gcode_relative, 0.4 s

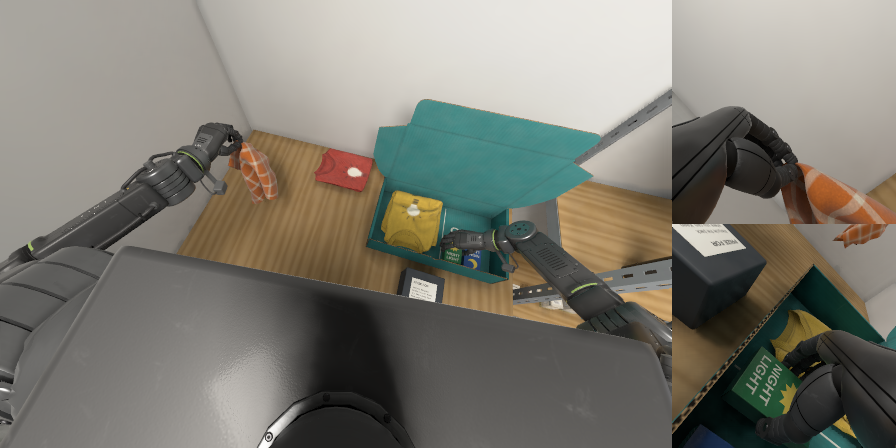R 400 -337 851, -1 1 -100, 13 99 1, 50, tips 12 9 104, 18 71 105, 3 72 105, -11 72 103, -23 68 92. L 474 329 1143, 61 -8 -79, -78 11 -62, 0, tips 13 -37 102, 18 -47 105, 3 -45 104, -11 -42 102, -23 -44 92. Base. Camera 111 11 1575, 40 7 -91, 18 -98 0

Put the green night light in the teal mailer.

T1 G91 G1 X-0.1 Y0.4 Z-3.4 A0.0 B0.0 C0.0 S34.8
